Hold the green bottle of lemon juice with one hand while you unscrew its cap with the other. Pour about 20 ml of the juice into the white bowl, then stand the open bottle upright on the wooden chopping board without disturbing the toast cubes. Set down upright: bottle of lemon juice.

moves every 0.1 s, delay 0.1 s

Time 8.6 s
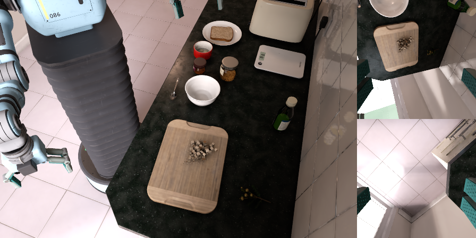C554 R407677330500600500591500541120e384638382 L515627439522586454591464477120e506585525

hold
R500502500 L500502500
R500508500e500508500 L500508500e500508500
R500516500e500517500 L500516500e499515500
R500524501e500525500 L500524500e500524500
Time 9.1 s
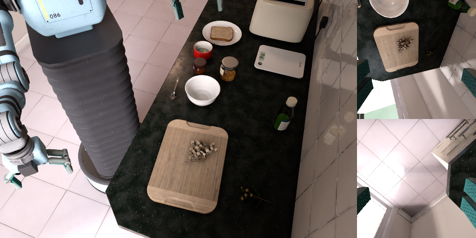C554 R407679330500600500591500542120e384639382 L515629439522586454591464477120e507587525

R500527500e500526501 L500528500e504532500
R500526500e500524500 L500526500e504530500
R500522500e500522500 L500522501e500523500
R500520500e500522500 L500520501e498519501
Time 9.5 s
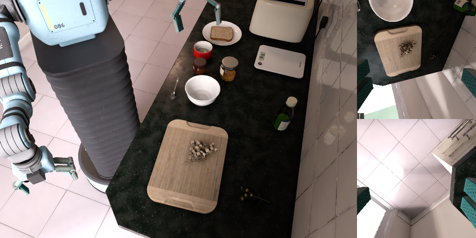C554 R408691330500600500591500542120e384650382 L515641439522586454591464477120e508599525

R499521500e500522500 L499521501e499520500
R499521500e500522500 L499521501e499521500
R500519500e500521500 L500519500e497518501
R500515500e501518499 L500515500e493511501
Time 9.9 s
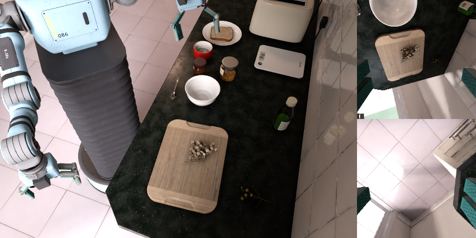C554 R407699330500600500591500542120e384659382 L515649439522586454591464477120e508608525

R500507500
hold
L499499500
hold
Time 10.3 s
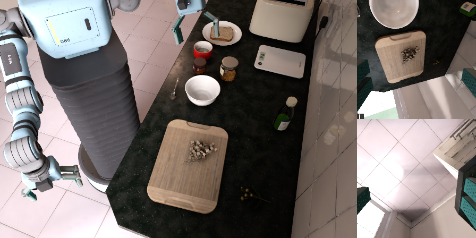C554 R407702330500600500591500542120e384664382 L515652439523586454591464477120e506610525

L500501500
L501501500
L504503498499498502500
L508506495498495505500
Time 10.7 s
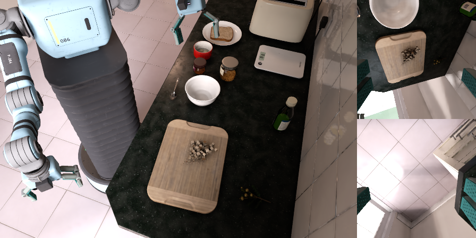C554 R407702330500600500591500542120e384663382 L515652439522586454591464477120e506611525

L514510492497492509500
L519513490497490513497
L522515488496486517500
L525517486494483520500
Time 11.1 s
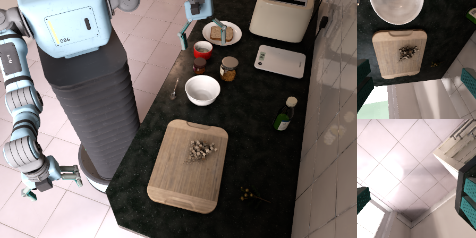C554 R407702330500600500591500542120e384663382 L521657435514587453597479490117e511617522

L525518486493482521500
L525519486493481523500
L525518488493480523500
L525518489493480522497
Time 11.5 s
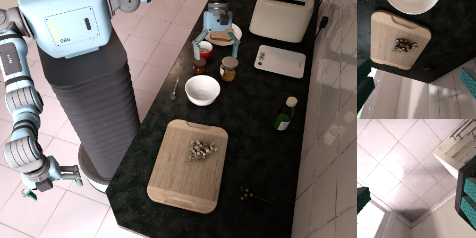C554 R408702330500600500591500542120e384664382 L532664430499585447598512516117e516625518

L524517489492480521500
L524517489492480521495
L524517489491479521500
L525517490490478521500
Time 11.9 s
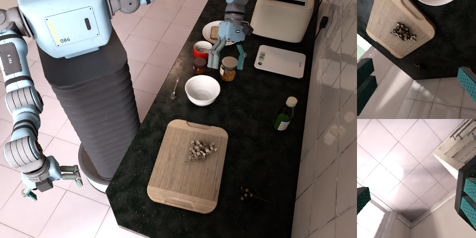C554 R407702330500600500591500542120e384664382 L542672426489576436581544538112e518630515

L524515491489478520500
L523515491489478519500
L522515492489478519500
L521515493489478519497e501512498
